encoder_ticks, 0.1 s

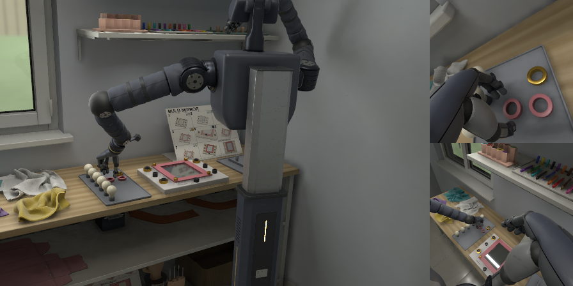R joints 104 28 -33 113 -68 97 -109, 288 -29 1459, -33 38 -87, 76 65 0, 96, tips 15 -12 123, 21 106 124, 4 106 125, -13 107 122, -28 104 102. L joints 17 72 -58 95 16 -45 92, 441 490 806, 0 0 -100, -83 -56 0, 47, tips 15 -15 125, 24 -77 125, 7 -78 125, -10 -40 66, -22 -40 59. Torso joints 799. Base. Camera -1414 618 1503, 91 -30 -28, -30 -95 5
3227,2363,1673,3335,1278,3154,805,96,15,-12,123,21,106,124,4,106,125,-13,107,122,-28,104,102,2242,2866,1389,3132,2231,1541,3098,47,15,-15,125,24,-77,125,7,-78,125,-10,-40,66,-22,-40,59,799,0,0,2048

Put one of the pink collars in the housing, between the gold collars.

3226,2363,1673,3334,1278,3154,804,96,15,-12,123,21,106,124,4,106,125,-13,107,122,-28,104,102,2242,2834,1388,3091,2218,1555,3092,42,15,-21,125,24,-74,125,7,-74,125,-10,-40,66,-22,-40,59,799,0,0,2048
